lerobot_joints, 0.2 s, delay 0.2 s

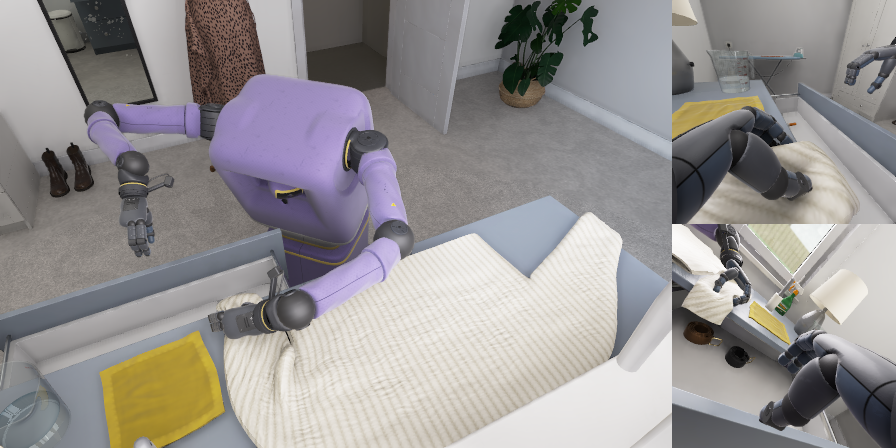R joints 133 56 -104 122 -120 43 -127, 618 -155 262, 29 18 -94, 80 49 34, 55, tips 17 5 106, 26 75 107, 7 75 107. L joints 102 35 -75 64 127 -63 -10, 693 132 219, -39 -54 -74, -75 65 -8, 38, tips 23 -8 106, 26 -61 107, 7 -61 107. Torso joints 93. Camera 1088 564 963, -68 -30 -67, -39 92 -3
{"right_j1.pos": 132.6, "right_j2.pos": 55.7, "right_j3.pos": -104.3, "right_j4.pos": 122.2, "right_j5.pos": -119.7, "right_j6.pos": 43.0, "right_j7.pos": -127.1, "right_grip.pos": 67, "right_thumb_x.pos": 16.5, "right_thumb_y.pos": 4.6, "right_thumb_z.pos": 105.8, "right_index_x.pos": 26.3, "right_index_y.pos": 75.3, "right_index_z.pos": 106.7, "right_middle_x.pos": 7.2, "right_middle_y.pos": 75.3, "right_middle_z.pos": 106.7, "left_j1.pos": 102.4, "left_j2.pos": 34.9, "left_j3.pos": -74.5, "left_j4.pos": 64.5, "left_j5.pos": 127.1, "left_j6.pos": -63.2, "left_j7.pos": -9.6, "left_grip.pos": 45, "left_thumb_x.pos": 23.0, "left_thumb_y.pos": -7.8, "left_thumb_z.pos": 106.1, "left_index_x.pos": 26.3, "left_index_y.pos": -60.9, "left_index_z.pos": 106.6, "left_middle_x.pos": 7.2, "left_middle_y.pos": -60.9, "left_middle_z.pos": 106.6, "t1.pos": 93.3}

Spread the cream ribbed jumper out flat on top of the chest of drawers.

{"right_j1.pos": 132.7, "right_j2.pos": 55.6, "right_j3.pos": -104.3, "right_j4.pos": 122.2, "right_j5.pos": -119.7, "right_j6.pos": 43.1, "right_j7.pos": -127.1, "right_grip.pos": 67, "right_thumb_x.pos": 15.8, "right_thumb_y.pos": 4.1, "right_thumb_z.pos": 105.4, "right_index_x.pos": 26.3, "right_index_y.pos": 75.1, "right_index_z.pos": 106.8, "right_middle_x.pos": 7.2, "right_middle_y.pos": 75.3, "right_middle_z.pos": 106.7, "left_j1.pos": 102.0, "left_j2.pos": 35.0, "left_j3.pos": -74.6, "left_j4.pos": 64.8, "left_j5.pos": 126.9, "left_j6.pos": -62.8, "left_j7.pos": -9.9, "left_grip.pos": 37, "left_thumb_x.pos": 17.0, "left_thumb_y.pos": -7.4, "left_thumb_z.pos": 106.0, "left_index_x.pos": 26.3, "left_index_y.pos": -53.3, "left_index_z.pos": 106.7, "left_middle_x.pos": 7.2, "left_middle_y.pos": -53.3, "left_middle_z.pos": 106.7, "t1.pos": 93.0}
